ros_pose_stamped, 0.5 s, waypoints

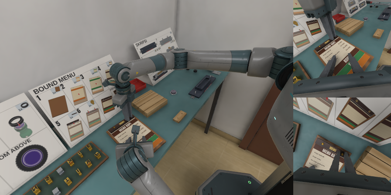R 711 -145 883, 0 0 -100, -26 -96 0, 17. L 637 -15 879, 19 -75 -64, -97 -24 0, 50. Base. Camera 489 380 1454, 17 -76 -63, -98 -18 -5
right_pose: {position: {x: 0.7114, y: -0.1447, z: 0.8830}, orientation: {x: 0.991, y: -0.133, z: 0.001, w: 0.001}}
right_gripper: {position: 0.0168}
left_pose: {position: {x: 0.6368, y: -0.0148, z: 0.8787}, orientation: {x: 0.713, y: -0.558, z: 0.336, w: 0.262}}
left_gripper: {position: 0.0503}
base: {forward: 0.0000, left: 0.0000, turn_left: 0.000}

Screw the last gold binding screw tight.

right_pose: {position: {x: 0.7114, y: -0.1449, z: 0.8829}, orientation: {x: 0.883, y: 0.470, z: 0.000, w: 0.000}}
left_pose: {position: {x: 0.6371, y: -0.0148, z: 0.8778}, orientation: {x: 0.713, y: -0.558, z: 0.335, w: 0.260}}
base: {forward: 0.0000, left: 0.0001, turn_left: 0.000}
